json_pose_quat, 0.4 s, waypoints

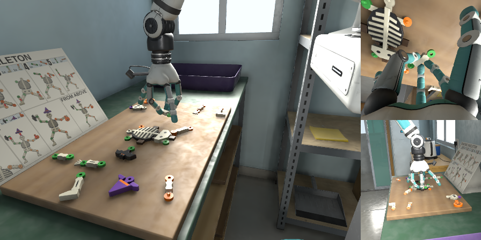R 561 -88 75, 1 0 -100, -54 -84 0, 16, tips 0 -16 147, 101 -33 138, 9 13 147, -9 13 146, -103 -33 137. Base. Camera 270 527 325, 33 -86 -39, -94 -35 -4
{"arm": {"position": [0.561, -0.088, 0.075], "rotation": [0.001, 0.959, -0.282, 0.003], "gripper": 0.016, "thumb": [0.000, -0.016, 0.147], "index": [0.101, -0.033, 0.138], "middle": [0.009, 0.013, 0.147], "ring": [-0.009, 0.013, 0.146], "little": [-0.103, -0.033, 0.137]}, "base": [0.000, 0.000, 0.000]}

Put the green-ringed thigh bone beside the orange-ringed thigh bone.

{"arm": {"position": [0.504, 0.008, 0.065], "rotation": [-0.001, 0.959, -0.284, 0.001], "gripper": 0.002, "thumb": [0.000, -0.013, 0.145], "index": [0.102, -0.033, 0.138], "middle": [0.008, 0.009, 0.146], "ring": [-0.009, 0.011, 0.145], "little": [-0.102, -0.033, 0.138]}}
